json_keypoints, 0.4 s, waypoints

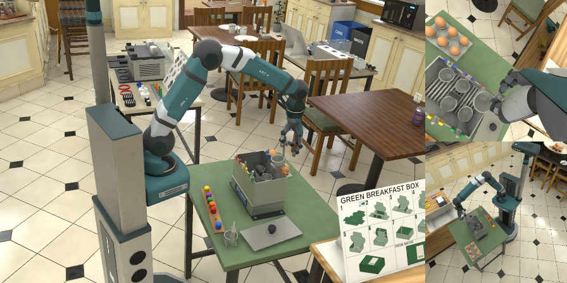R 506 -157 308, -53 21 -82, 77 -31 -57, 26, tips 19 56 115, 23 76 96, 4 120 123. Base. Camera -440 -996 1033, 51 69 -51, 82 -57 5
{"arm": {"points": [568.8, -182.2, 407.0, 487.9, -150.0, 321.2, 523.5, -164.2, 294.9], "thumb": [19.1, 56.5, 115.1], "index": [23.0, 76.1, 95.8], "middle": [4.0, 119.7, 122.8]}, "base": [0.0, 0.0, 0.000]}

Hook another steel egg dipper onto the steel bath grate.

{"arm": {"points": [588.0, -189.5, 312.5, 503.8, -156.9, 231.9, 526.2, -165.6, 211.2], "thumb": [20.1, 61.7, 111.5], "index": [22.9, 75.2, 96.8], "middle": [4.1, 119.8, 122.7]}, "base": [-0.1, 0.0, 0.000]}
